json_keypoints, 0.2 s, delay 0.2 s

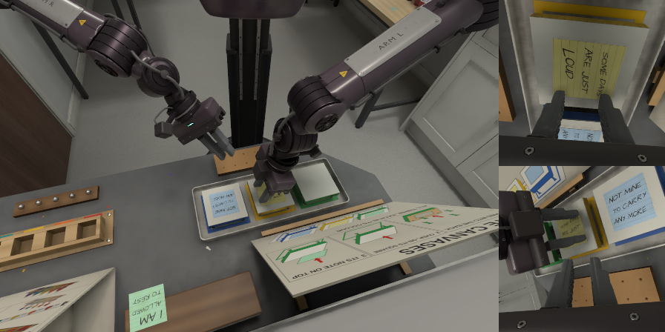R 418 -65 951, 26 58 -77, 0 -80 -60, 17. L 469 22 857, 6 -25 -97, 97 26 -1, 36. Base. Camera 772 -25 1415, -56 3 -83, 2 100 2
{"right": {"points": [386.6, -134.4, 1043.8, 417.9, -49.8, 962.5, 417.8, -79.4, 940.2]}, "left": {"points": [461.9, 52.7, 972.7, 496.0, 29.6, 856.5, 441.6, 15.1, 857.1]}, "base": [0.0, 0.0, 0.000]}

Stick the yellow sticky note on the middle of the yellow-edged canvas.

{"right": {"points": [386.4, -134.0, 1043.6, 417.6, -49.5, 962.2, 417.5, -79.1, 939.9]}, "left": {"points": [461.6, 51.9, 965.1, 495.8, 28.6, 848.9, 441.4, 14.1, 849.5]}}
